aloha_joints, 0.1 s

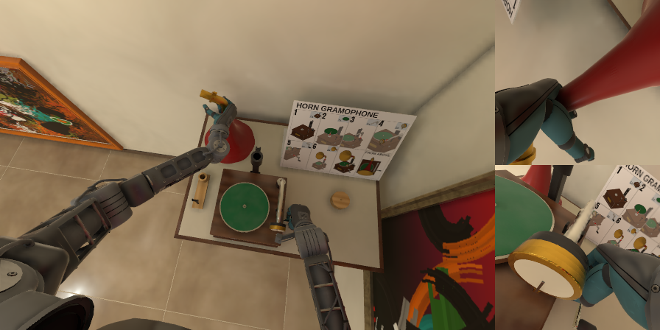R joints -8 13 -33 98 -2 -54 24, 383 -72 80, -12 3 -99, 96 25 -11, 10, tips 15 34 124, 23 59 125, 7 59 125, -10 43 56. L joints 21 26 -45 67 -70 -47 32, 657 346 218, 56 82 -11, -83 56 -4, 23, tips 14 2 124, 19 -35 72, 6 -36 69, -9 -34 63. Torso joints 721. Base. Head 24 69. Camera 211 23 939, 33 15 -93, 41 -91 0
[0.367, 0.455, -0.785, 1.167, -1.220, -0.818, 0.552, 0.24, 0.014, 0.002, 0.124, 0.019, -0.035, 0.072, 0.006, -0.036, 0.069, -0.009, -0.034, 0.063, -0.144, 0.235, -0.569, 1.703, -0.031, -0.935, 0.417, 0.11, 0.015, 0.034, 0.124, 0.023, 0.059, 0.125, 0.007, 0.059, 0.125, -0.010, 0.043, 0.056, 0.721, 0.000, 0.000, 0.000, 0.421, 1.198]

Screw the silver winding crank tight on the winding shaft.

[0.368, 0.451, -0.787, 1.163, -1.222, -0.822, 0.546, 0.26, 0.014, 0.002, 0.124, 0.020, -0.037, 0.068, 0.006, -0.039, 0.063, -0.010, -0.038, 0.060, -0.144, 0.229, -0.573, 1.701, -0.037, -0.936, 0.420, 0.00, 0.017, 0.054, 0.116, 0.022, 0.049, 0.122, 0.005, 0.049, 0.121, -0.010, 0.043, 0.056, 0.721, 0.000, 0.000, 0.000, 0.420, 1.198]
